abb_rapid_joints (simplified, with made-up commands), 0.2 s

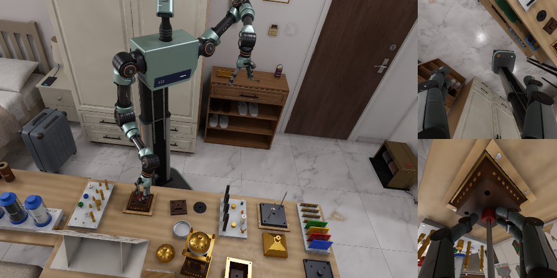R joints -8 6 88 -14 -79 -1, 372 -356 69, 3 -34 -94, 100 9 0, 31, tips 0 -25 145, 12 23 146, -12 24 147. L joints 14 125 138 -55 76 -51, 314 327 581, 0 0 -100, 0 -100 0, 126, tips 0 75 145, 12 -74 147, -12 -74 147. Torso joints 942. Base. Camera 1280 -697 1377, -56 49 -67, 59 80 9
T_ROB_R: MoveAbsJ [-7.6,6.1,87.8,-14.2,-78.9,-1.4], v10, fine, tool0;
T_ROB_R: g_MoveTo 31.2;
T_ROB_R: Set_thumb [0.0,-24.8,145.5];
T_ROB_R: Set_index [11.5,22.9,146.1];
T_ROB_R: Set_middle [-11.5,24.0,147.0];
T_ROB_L: MoveAbsJ [13.8,125.2,137.5,-55.1,75.5,-51.5], v10, fine, tool0;
T_ROB_L: g_MoveTo 126.1;
T_ROB_L: Set_thumb [0.0,75.1,145.4];
T_ROB_L: Set_index [11.5,-74.1,146.5];
T_ROB_L: Set_middle [-11.5,-74.1,146.5];
Set_torso [942.3];
Set_base [0.0,0.0,0.0];

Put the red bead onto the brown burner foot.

T_ROB_R: MoveAbsJ [-7.5,6.1,87.6,-14.2,-78.8,-1.4], v10, fine, tool0;
T_ROB_R: g_MoveTo 35.5;
T_ROB_R: Set_thumb [0.0,-25.6,145.4];
T_ROB_R: Set_index [11.5,28.7,147.0];
T_ROB_R: Set_middle [-11.5,25.0,147.0];
T_ROB_L: MoveAbsJ [13.7,125.5,137.4,-54.9,75.3,-51.7], v10, fine, tool0;
Set_base [0.0,-0.1,0.0];
